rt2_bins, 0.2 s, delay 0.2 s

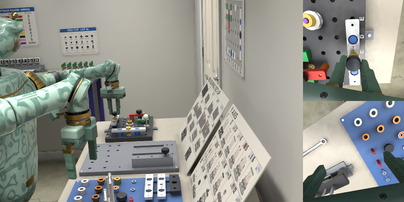R 447 -238 167, -1 0 -100, 17 99 0, 110. L 343 549 69, 0 0 -100, -99 15 0, 26. Base. Camera 785 -1147 599, -15 95 -27, 99 14 -6

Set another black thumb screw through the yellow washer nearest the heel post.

0 128 128 128 128 128 128 0 128 128 127 128 128 128 254 128 128 128
